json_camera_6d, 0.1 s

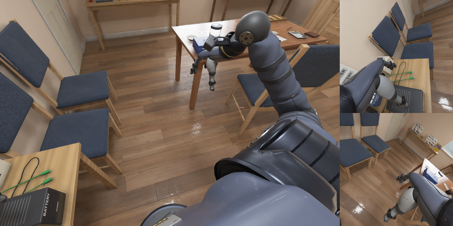R 121 -127 540, -6 69 72, -45 -66 60, 96, tips 15 -12 123, 23 106 124, 6 106 125, -10 41 66, -21 39 60. L -488 197 405, 9 54 84, 78 48 -39, 96, tips 15 12 123, 23 -106 124, 6 -106 125, -10 -40 66, -21 -39 60. Base. Head -36 51. Camera 689, 0 -63 -78
{"right": {"position": [0.121, -0.127, 0.540], "rotation": [-0.891, 0.288, -0.351, -0.450, -0.665, 0.596], "gripper": 0.096, "thumb": [0.015, -0.012, 0.123], "index": [0.023, 0.106, 0.124], "middle": [0.006, 0.106, 0.125], "ring": [-0.010, 0.041, 0.066], "little": [-0.021, 0.039, 0.060]}, "left": {"position": [-0.488, 0.197, 0.405], "rotation": [0.618, -0.687, 0.382, 0.781, 0.484, -0.394], "gripper": 0.096, "thumb": [0.015, 0.012, 0.123], "index": [0.023, -0.106, 0.124], "middle": [0.006, -0.106, 0.125], "ring": [-0.010, -0.040, 0.066], "little": [-0.021, -0.039, 0.060]}, "base": [0.000, 0.000, 0.000], "head": [-0.626, 0.888]}

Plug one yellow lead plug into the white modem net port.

{"right": {"position": [0.089, -0.115, 0.569], "rotation": [-0.913, 0.225, -0.339, -0.396, -0.681, 0.615], "gripper": 0.096, "thumb": [0.015, -0.012, 0.123], "index": [0.023, 0.106, 0.124], "middle": [0.005, 0.106, 0.125], "ring": [-0.010, 0.041, 0.066], "little": [-0.020, 0.038, 0.061]}, "left": {"position": [-0.489, 0.197, 0.405], "rotation": [0.618, -0.687, 0.382, 0.781, 0.484, -0.394], "gripper": 0.096, "thumb": [0.015, 0.012, 0.123], "index": [0.023, -0.106, 0.124], "middle": [0.006, -0.106, 0.125], "ring": [-0.010, -0.040, 0.067], "little": [-0.021, -0.039, 0.060]}, "base": [0.000, 0.000, 0.000], "head": [-0.626, 0.888]}
